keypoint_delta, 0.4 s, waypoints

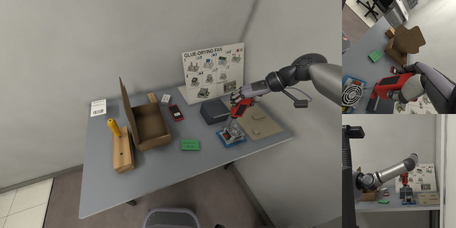R 271 358 350, 2 98 19, -99 0 11, 36, tips 12 13 104, 18 62 105, 3 62 105, -11 62 102. Base. Head 2 50. Camera 587, 0 76 65, 100 0 0

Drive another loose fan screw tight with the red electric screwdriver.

R501505500484499501514499499t501530492i500486497m501492497r500494499 B500500500
